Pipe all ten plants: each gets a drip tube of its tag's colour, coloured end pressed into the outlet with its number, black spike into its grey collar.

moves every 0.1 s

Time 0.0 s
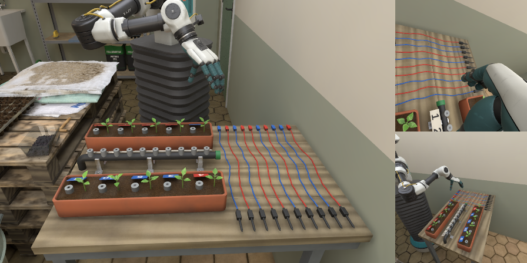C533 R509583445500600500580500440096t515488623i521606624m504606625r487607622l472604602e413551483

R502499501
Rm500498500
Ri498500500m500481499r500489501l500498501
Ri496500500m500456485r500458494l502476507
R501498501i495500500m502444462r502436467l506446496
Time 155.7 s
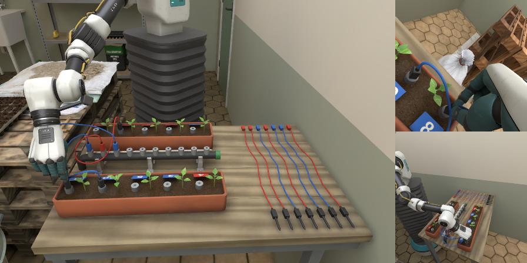C533 R415621379500600498529498404000t516540623i517552624m506544564r490541557l479541552e408560481

R500511503502500501500i503483492m500501498l500501499
Rr500501499
Rr500501499
hold
Rt500519492
R501509504t500512495i501489495m500499502r500500502l500499501
R501508504t499500499i499502499m500499506r500499504l500499503
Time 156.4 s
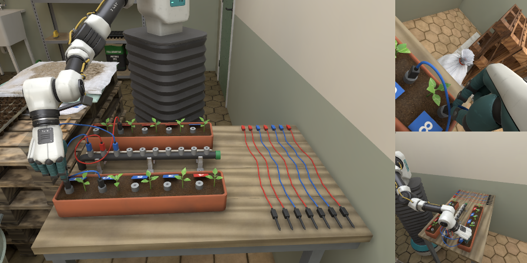C533 R415621378500600499529499404000t517540623i519551624m506544564r490542557l478541551e409560481

R501505503501500500500t498491501i498511501m500498509r500499506l501497506
R501500503t498489502i497513502m500499508l501498507
R500493502500500501500t498489502i497515503m500500503
R500484502t499495501i496512502m500500502r500500502
R503473503501498501500t500499500i499502500m500500502r500500502
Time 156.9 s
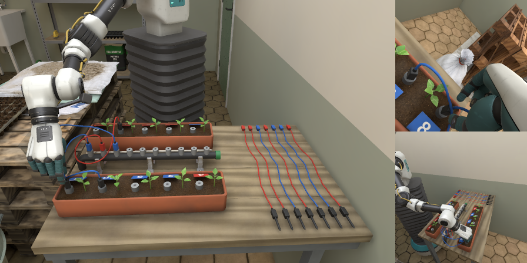C533 R414618378499600499529500404012t515529625i515567626m506543572r490541563l479539559e406560482

R506467506503497500500t500501500i500498500m500500502r500500502l500500501
R513468510506495499500r500500502
R520474516509493499500i500498500
R529482522512490498500r500499501
R536489527515488497500r500499501
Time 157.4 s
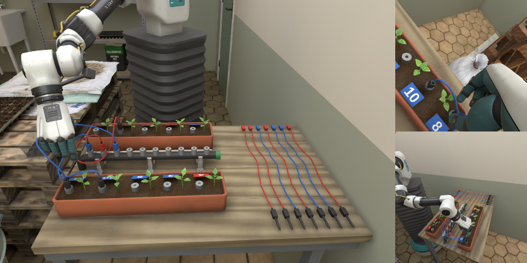C533 R424606386500599514541513410009t515530625i515564625m506543574r490541566l478539560e402554481

R540494531516487496500
R543497533515486495500
R543498534514486495500
R543498534513486494500
R542499534512485494500
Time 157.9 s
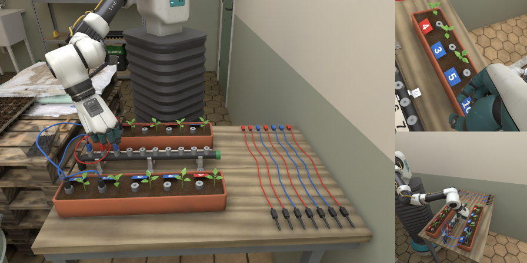C533 R446605404501592539563529428009t515529625i515564625m506543574r490540566l478539560e409558479

R543499534512485494500
R543499534511485494500
R544499535511485493500
R544500535510485493500
R543499534509485493500
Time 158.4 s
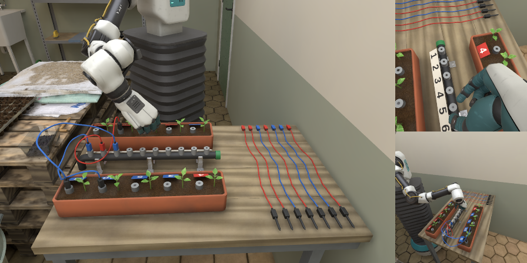C533 R468606422498583555583532454009t515529625i515564625m506543574r490540566l478539560e420564480

R543500535509485492500
R543500535508485492500
R543500535508486492500
R543500535507486491500
R540499532506487492500
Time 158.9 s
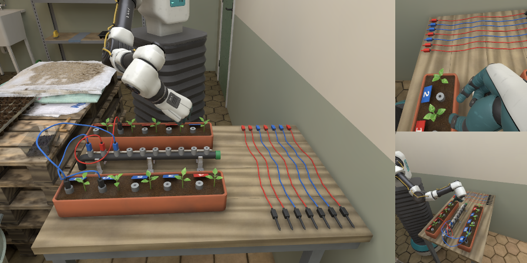C533 R490606440494576565596523482009t515529625i515564625m506543574r490540566l478539560e434571482

R534499528505489493500
R524499521504493495500
R515499514503496496500
R507498507501498498500
hold
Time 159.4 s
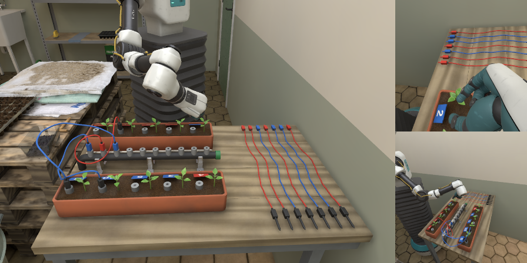C533 R499606447492572568598517493009t515529625i515564625m506543574r490540566l478539560e442574485

hold
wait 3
R500500501
hold
hold
hold
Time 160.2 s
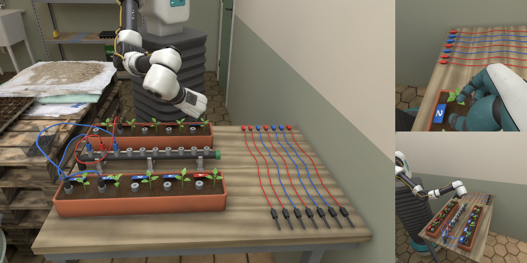C533 R499607447492573568598517493009t515529625i515564625m506543574r490540566l478539560e442574485

B502503495
B509511481
B517522463
B524530450
B526532447
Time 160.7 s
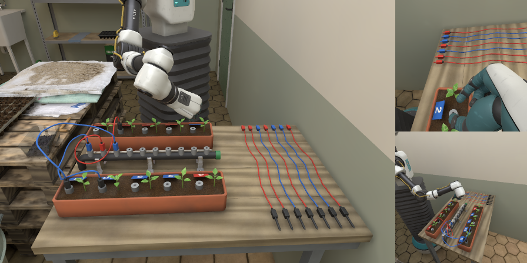C533 R496606446499573569597517484009t515529625i515564625m506543574r490540566l478539560e444575489

B522527456
B513517472
hold
hold
hold
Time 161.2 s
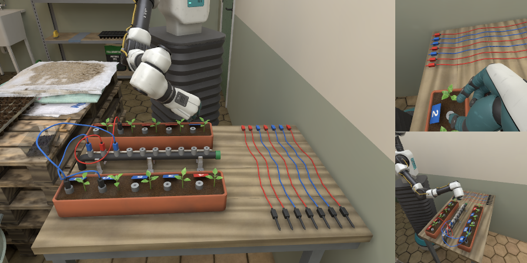C533 R495607445505573569595517475009t515529625i515564625m506543574r490540566l478539560e445574492

hold
hold
hold
hold
hold
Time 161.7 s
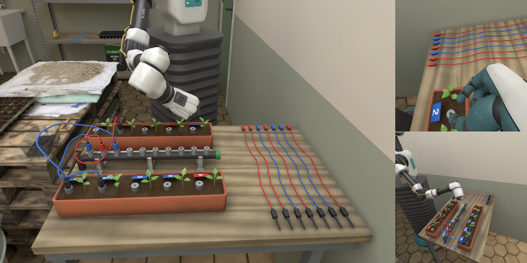C533 R495607445504573569595517475009t515529625i515564625m506543574r490540566l478539560e446574492

hold
hold
R505498504500499499500
R512498507501498497500
R522498512501496495500
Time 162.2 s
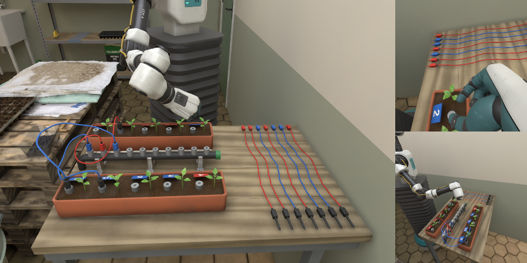C533 R497607446505572569596516477009t515529625i515564625m506543574r490540566l478539560e447575492

R529499516502495493500
R538499520502493491500
R542500523502492490500
R545500525502492490500
R545501525501492491500
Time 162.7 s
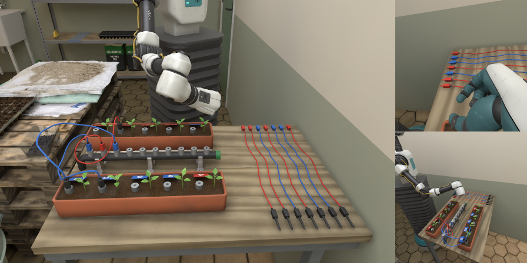C533 R516607456507568573599501489009t515529625i515564625m506543574r490540566l478539560e459578496

R544504524500493492500
R542508523500494494500
R539515523499495496500
R537520523497496498500
R536525522496497500500
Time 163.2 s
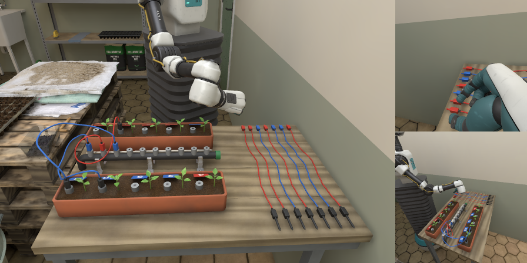C533 R537614468506568573600492500009t515529625i515564625m506543574r490540566l478539560e475580502

R534528520494497501500
R529532517492498502500
R525535515490498503500
R518535512490499504500
R513532509490499504500
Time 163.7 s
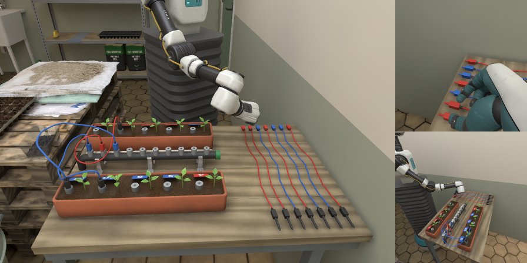C533 R551631475500577563600496505009t515529625i515564625m506543574r490540566l478539560e488579508

R507524506492500503500
R504515504494500502500
R502507503
R501501502
hold
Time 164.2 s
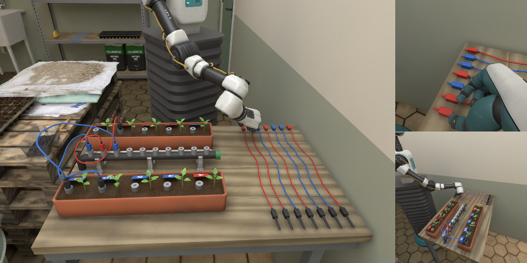C533 R553639477497582557600500506009t515529625i515564625m506543574r490540566l478539560e491579511

hold
R500503504
R499508507500501500500
R499513511
R499513511500501501500
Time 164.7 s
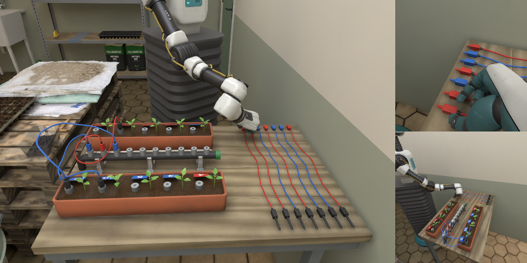C533 R552643479498582557600500505009t515529625i515564625m506543574r490540566l478539560e490581512

R499511510
R500507507
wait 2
R500500502
hold
Rt499506500i500495500
hold
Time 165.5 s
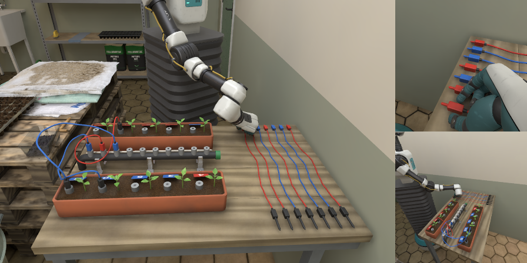C533 R552646481497582557600501504009t516530625i515564626m506543574r490540566l478539560e490581514

Ri501494500
Rt499506500i501494500
Rt499505499
Rt500514495i502488495m500500499r500500499l500500499
Rt501526489i504477489m500500497r500500497l501500497
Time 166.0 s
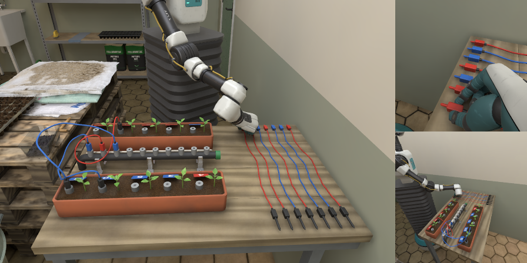C533 R552646481497582557600501504002t516534625i516558626m506543574r490540566l478539560e490581514

Rt503534483i506468482
Ri506469483m500500497r500500497l501501497
Rm500500497r500500497l501501497
Ri506468483m500500497
R500498501i506469483m500500497r500500497l500500498
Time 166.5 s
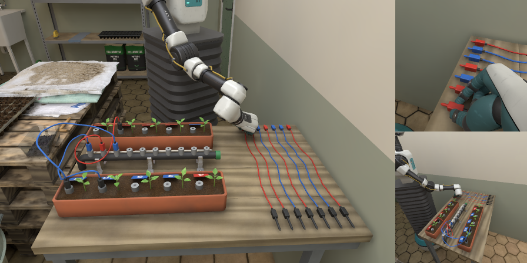C533 R552646481497582557600501504000t516536624i516557625m506543569r490540561l479540555e490581514

R500496501m500500497r500500497l500500498
R500491500t503529487i506471486m500500497l500500498
R500485500500501500500t502521492i504479491m500500497r500501497l500501498
R498476499500502501500t501515495i502485494m500500497l500501498
R496467498500503502500i503484494
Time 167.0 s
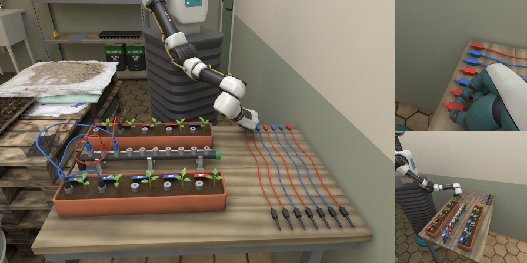C533 R552641481497582557600501503000t516536624i516558626m506544565r490541557l479541552e489583516

R494458495499505504500t501517494i503483493m500501498r499501499l500501499
R491453492499508506500t502521492i504480491
R490449491498510506500t503524490i505477489m500501499r500502499
R489448490498512504500t503527488i504474487
R491446491497513502500t504530486i503471485
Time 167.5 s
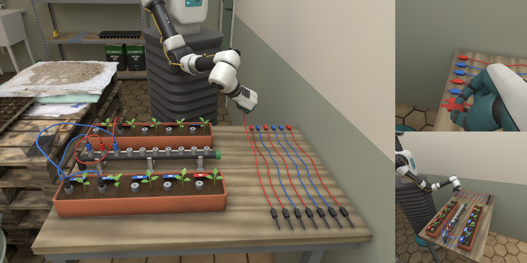C533 R547617476500584555599509487000t515536624i516557625m507545563r490543556l478542551e486587520

R492446492496514500500t505533484i506469483
R496446492495515498500
R498446491494515496500r499500500
R500447488493515496500
R501450484492514497500
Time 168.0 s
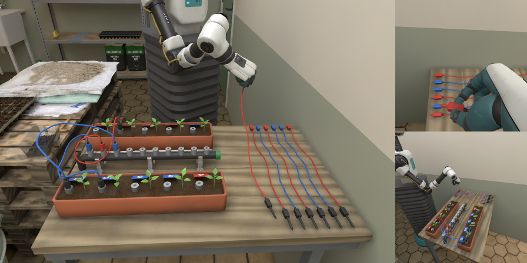C533 R545591470517588544592502461000t515536624i517557625m507545562r490543556l478542551e486587520

R502458478491514501500
R502467471491514505500t505526489i504475488
R500482465493515511500t505520493i503480492r500501499
R496493459494515516500t505523491i504477490
R492502456494515520500t504527488i503474487
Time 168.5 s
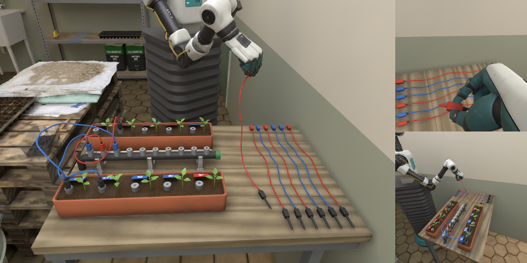C533 R545578453514595527578506438000t516536624i519558626m507545562r490543556l478542551e495578512

R487507456493515521500t505530486i503470484
R481509457493514521500t505532484i507468483
R476510459493514521500
R470510463494513520500
R465509468494513520500t503532485
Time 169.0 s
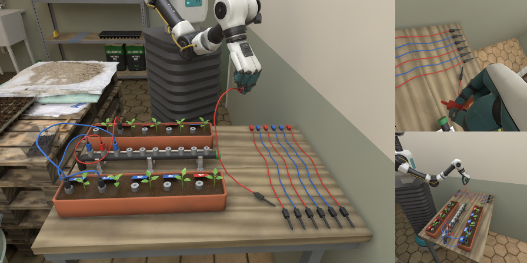C533 R534582430485597517555523420000t519537624i516558625m507545562r490543555l478542551e499568503

R459508473495513519500
R456507479495514519500
R453506484496514519500t501528487i506471485
R452505489497514518500t501530486i506469484
R450505493498515518500t501528487i506471485
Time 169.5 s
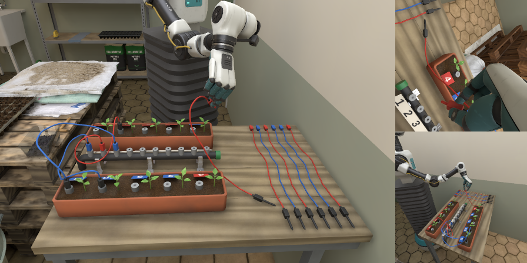C533 R510586419458589518525530408000t518537624i516558625m507545562r490543555l478542551e494566498

R449505496498515519500t501530486i506469484
R449505498498515519500t501527488i506472486
R448505499498516518500t500525489i505473487
R449506501498516517500t499517494i503481492m500501499l500501499
R449508502497515517500t499514495i503484494
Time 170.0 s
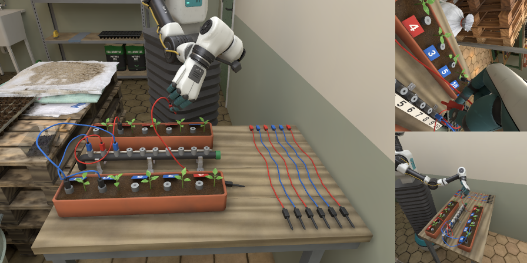C533 R482589417439573530488529405000t518536624i516558625m507545562r490543555l478542551e485569495

R451512504496514517500
R453516505496514517500m500500501l500500501
R456522505495513516500
R460527505494511514500
R467535506493509512500
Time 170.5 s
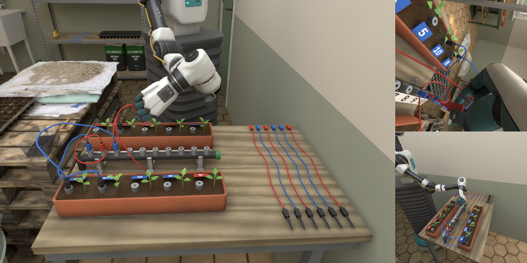C533 R458599419429557541460514410001t516535624i517558625m507546563r490544555l477542551e475574495

R475539507492506510500
R484540507493504507500
R490538505494502505500
R496530503496501502500
R498521503497500501500
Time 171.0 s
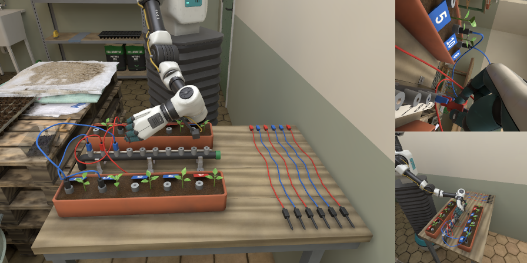C533 R449619421425553540452499412001t516535624i517558625m507546563r490544555l477542551e472578498

R500511502t502517494i503482493
R500506502t502515495i502484494
hold
hold
hold
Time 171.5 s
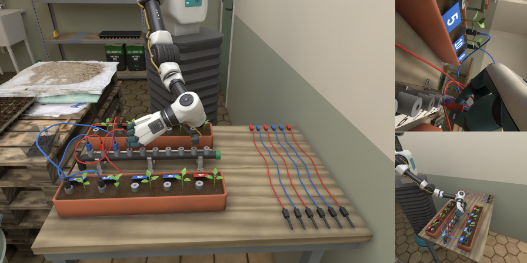C533 R449623421425553539452497412001t516535624i516558625m507546563r490544555l477542551e473577498

hold
R500498500502500500500
R500499499503500500500
R500501500503500500500
R500503501
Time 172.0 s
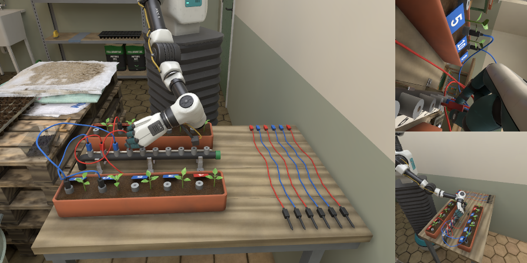C533 R449623421425552541452501412001t516535624i516558625m507546563r490544555l477542551e474576496

hold
hold
R500499502
hold
hold
R500502503499497500500t502519493i503481492r500500501
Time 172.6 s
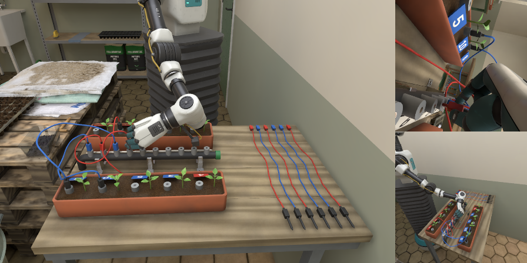C533 R449624421425552541452501412001t516535624i516558625m507546563r490544555l477542551e474575495

R500504504499493500500t502522492i504478490
R500506505500492500500t504525490i505475488
R500507506501492500500t505528488i506472486
R500508506501492500500t506530486i506469483
R500507506500492500500t506532485i507468482
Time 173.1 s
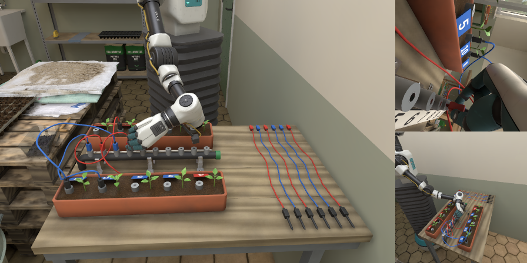C533 R449625421420552530464500407000t515536624i516558625m507546563r490544556l477542551e470582502

hold
R500505504501498499500i507468483
hold
R499505504
hold
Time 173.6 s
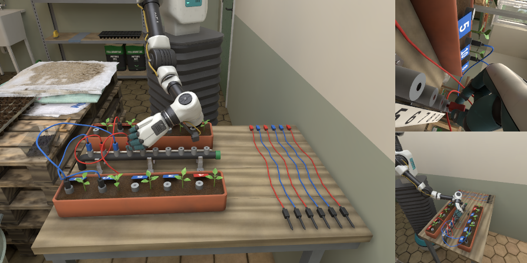C533 R449626421419552526469499405000t514537624i516558625m507546563r490544556l477542551e469584504

hold
R500500503
R500496501500500500500
R500495501
hold
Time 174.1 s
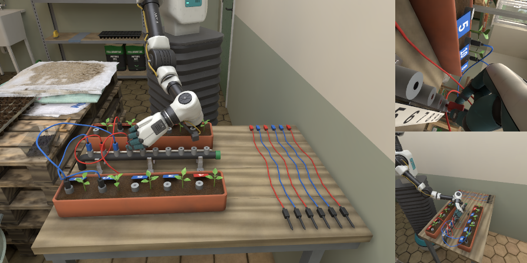C533 R449625421419552526469499405000t516536624i516557625m507546563r490544556l477542551e468584505

Rt505525490i505474488r500500499
Rt504520493i504480492m500500499l501500499
Rt504523491i505477490
Rt502521492i502477490
Rt502523491i500475488
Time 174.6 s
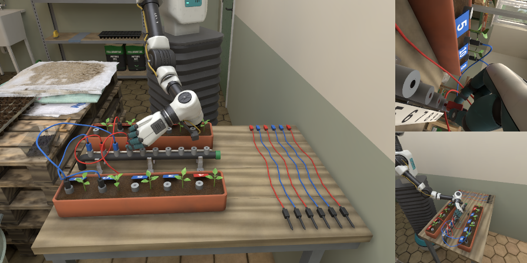C533 R449625421419552526469499405001t517536625i516558625m507546562r490543555l478542550e468584505

Rt503520492i504480491
Rt503515495i503484494
R500497501t502515495m500500501
hold
R500497501l500500501
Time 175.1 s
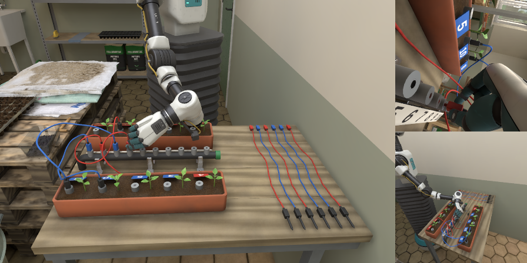C533 R449625421419552526469499405002t518535625i517558626m507546562r490543555l478542550e468584505

hold
R500496501t502517494i502483493
Rt502520492i503480491
Rt503524490i504476489
R501497501t503527488i505474487
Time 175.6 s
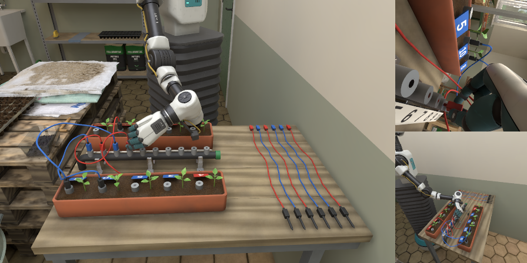C533 R449624421419552527469500405001t518535625i518557626m507546563r490543555l478542551e468584505

Rt503530486i504470484
Rt503533484i506468482
Rt502525489i505476488
R500497501500500498500t501509497i502491497
R499496501499499495500t500499500i500501500
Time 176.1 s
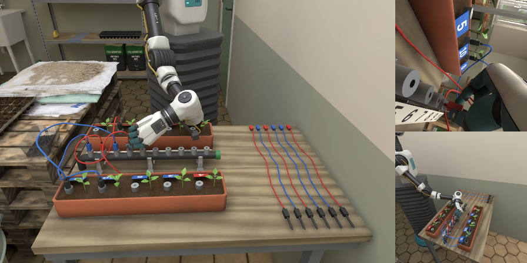C533 R449624421419553527469500405001t518535625i516557625m507546563r490543555l478542551e468584505

R498495502497498488500t500497500i499503500
R497495503495498481500t500496500i499504500
R495495503493497475500
R495494503492497471500
R494492504492496469500t499499500m500500503r500499502l500500502
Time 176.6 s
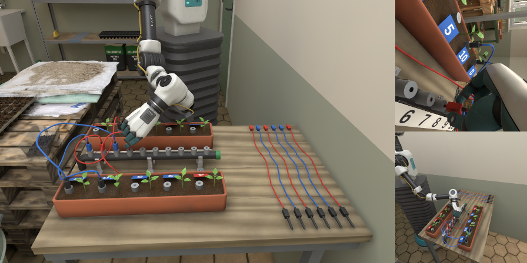C533 R448624421442580517473502404008t518531625i515562625m507546563r490543555l478542551e455590511

R494490503492496469500t498500500m500498506r500498506l501498505
R495489503492496470500m500498508r500498504l501497506
R496489503492496471500t498500500m500499504r500498506l501498503
R497490503494496474500m500500502r500499505l500500502
R497492503496497479500m499500502r500499505l500500502
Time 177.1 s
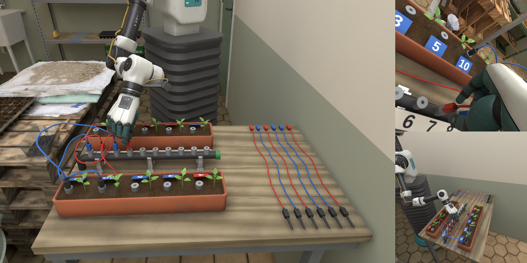C533 R447620422488599503481500402008t516530625i515562626m507544570r490540563l478540556e423586517

R499495502497499487500r500500502
R501498501499500495500m500500502r500500501
Rm500500502r500500501l501500501
Rm500500502
Rm500500502
